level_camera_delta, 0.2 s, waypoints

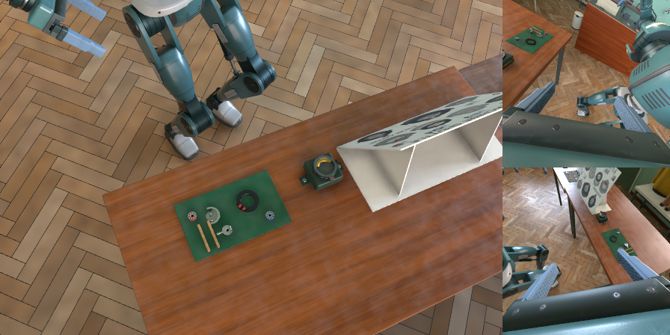R -261 707 611, 75 66 -3, 18 -25 -95, 110. L 205 775 875, -75 54 -37, -54 -18 82, 110. Base. Camera 1918, 5 91 42, 100 -5 0

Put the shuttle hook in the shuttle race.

R501501498500500500500 L501501498500500500500 B526489550
